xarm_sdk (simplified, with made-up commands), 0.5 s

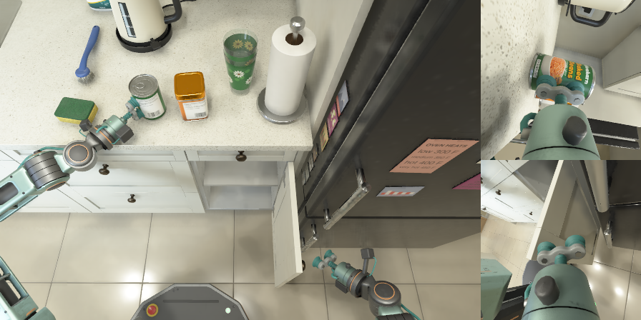R 304 -435 277, 60 57 -57, 45 -82 -35, 40. L 657 74 512, 79 -62 0, 0 0 100, 40. Camera 164 -201 1178, 45 0 -89, 0 -100 0
right.set_servo_cartesian([304.3, -435.0, 277.4, -148.2, -48.3, 4.1])
right.set_gripper_position(850)
left.set_servo_cartesian([657.1, 74.3, 512.0, 90.1, 0.1, 51.7])
left.set_gripper_position(850)

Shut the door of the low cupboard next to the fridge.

right.set_servo_cartesian([350.5, -405.8, 252.6, -145.5, -55.9, 9.6])
left.set_servo_cartesian([574.9, 90.7, 516.7, 100.8, 0.2, 51.1])
